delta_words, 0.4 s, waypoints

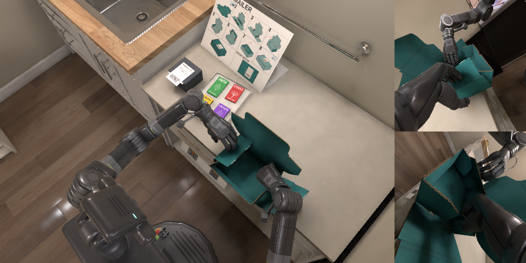R 183 1159 373, 31 88 35, -69 -5 72, 0, tips 16 39 124, 19 54 125, 4 49 125, -12 47 120, -27 55 109. L 6 1109 501, 18 97 -17, -71 25 66, 56, tips 15 -12 124, 21 -82 125, 4 -85 126, -12 -82 122, -28 -84 109. Base. Camera 1979, -8 89 45, 100 9 0

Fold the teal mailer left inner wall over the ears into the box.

R left 1 down 1 away 1 tipaway 0t497516494i500486494m500497499l500501500 L right 8 down 19 near 3 tipaway 0 close 1t500500500i500500500m500502500r500500500 B500500500
